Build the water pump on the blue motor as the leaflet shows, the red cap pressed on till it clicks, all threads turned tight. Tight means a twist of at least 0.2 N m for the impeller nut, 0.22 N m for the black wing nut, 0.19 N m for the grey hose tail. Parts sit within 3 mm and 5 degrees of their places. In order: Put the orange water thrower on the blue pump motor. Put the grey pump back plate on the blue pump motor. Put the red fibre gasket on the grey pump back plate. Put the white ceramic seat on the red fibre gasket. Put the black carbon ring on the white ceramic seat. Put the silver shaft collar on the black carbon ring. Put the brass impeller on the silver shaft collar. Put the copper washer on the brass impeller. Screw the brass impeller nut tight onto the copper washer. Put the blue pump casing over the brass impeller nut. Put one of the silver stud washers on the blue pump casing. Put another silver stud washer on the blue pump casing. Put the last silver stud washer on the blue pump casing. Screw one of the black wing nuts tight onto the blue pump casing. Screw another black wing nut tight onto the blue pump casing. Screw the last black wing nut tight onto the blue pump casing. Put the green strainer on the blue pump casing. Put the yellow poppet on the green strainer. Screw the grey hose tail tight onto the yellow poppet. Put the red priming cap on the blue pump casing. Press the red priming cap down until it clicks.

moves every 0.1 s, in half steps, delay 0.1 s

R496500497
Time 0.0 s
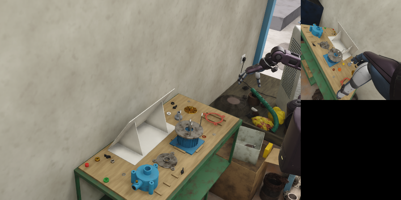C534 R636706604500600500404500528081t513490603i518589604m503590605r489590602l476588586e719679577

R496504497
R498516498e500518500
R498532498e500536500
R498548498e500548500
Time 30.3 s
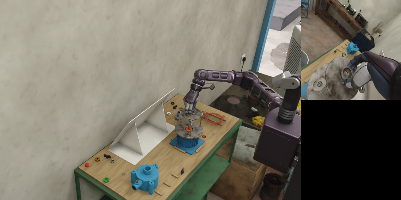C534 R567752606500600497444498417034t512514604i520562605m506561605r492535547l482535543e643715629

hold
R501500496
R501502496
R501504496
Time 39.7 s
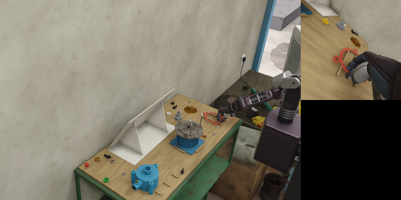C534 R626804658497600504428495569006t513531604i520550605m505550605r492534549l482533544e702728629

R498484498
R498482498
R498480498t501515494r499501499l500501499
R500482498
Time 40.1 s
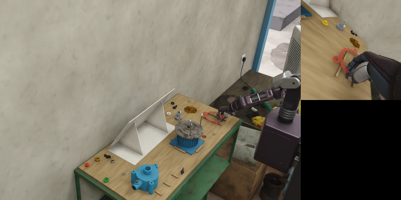C534 R626802658497600504428495569006t513531604i520550605m505550605r492534548l482534543e702727628

hold
hold
hold
R495476495
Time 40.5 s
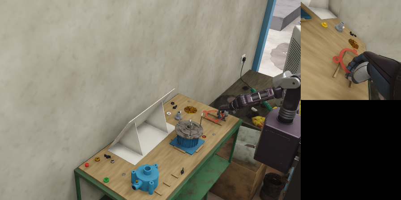C534 R626800658497600504428495569006t512531604i520550605m505550605r491535547l482535543e703727628

R490452488
R475430469
R462422452
R450418440
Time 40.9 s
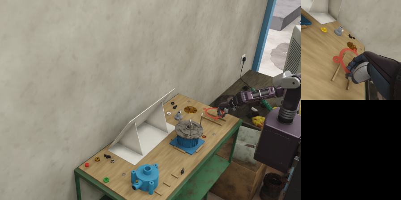C534 R624792656497600504428495569006t512531604i520550605m505550605r491535547l482535543e705725627

R445418433
R445420433
R447420433e456480518
R445420433
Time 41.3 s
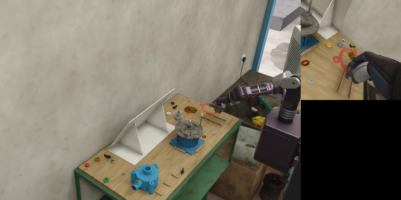C534 R614776643497600504428495569006t512531604i520550605m505550605r491535547l482535543e699723630

R446422431
R444426428498500500500e426460515
R441430426e417438511
R436444421e407428505
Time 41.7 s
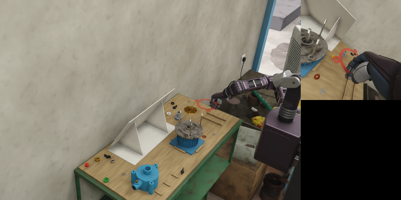C534 R603760630496600503428495569006t512531604i520550605m505550605r491535547l482535542e686717633

R431462414e397422495
R429478411e390418481
R429486411e388414467
R439492421e402424457
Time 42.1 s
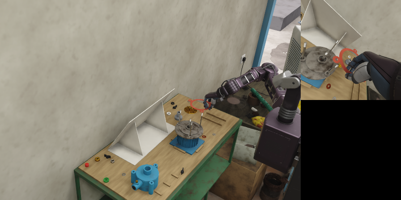C534 R590751613497600503428495569006t512531604i520550605m505550605r491535547l482535543e665701632

R447496433e417436454
R459496448500502502500e437448458
R471498462e456460465
R486498477e477478479
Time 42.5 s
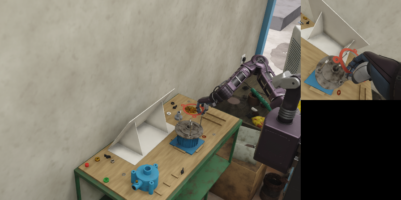C534 R579750600497600503428495570006t512531604i520550605m505550605r491535547l482535543e648688624

hold
hold
hold
hold
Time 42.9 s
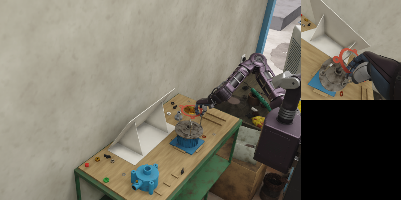C534 R577750597496600503429495570006t512531604i520550605m505550605r491535547l482535543e645685621

R498510498502500502500e496500499
R500520500504500503500e493500497
R502524500e493498497
R500518498e495496495
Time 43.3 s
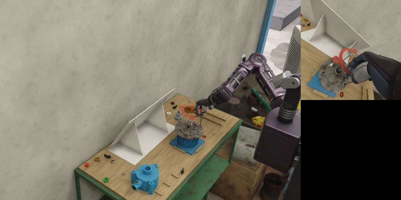C534 R577752597495600504429494570006t512531604i520550605m505550605r491535547l482535542e644685621

R501510496e496498497
R500508498e498500500
hold
hold
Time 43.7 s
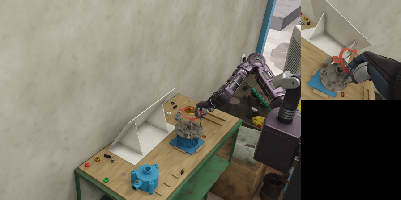C534 R577755598495600504429493570006t512531604i520550605m505550605r491535547l482535543e643685620

hold
R501500496
R501502496
R499504496
R499504496
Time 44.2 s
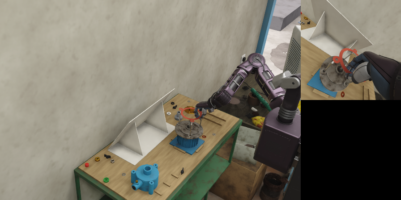C534 R577756598495600504429493570006t512531604i520550605m505550605r491535547l482535543e643685620

R500504498
R500504498
R500506498
hold
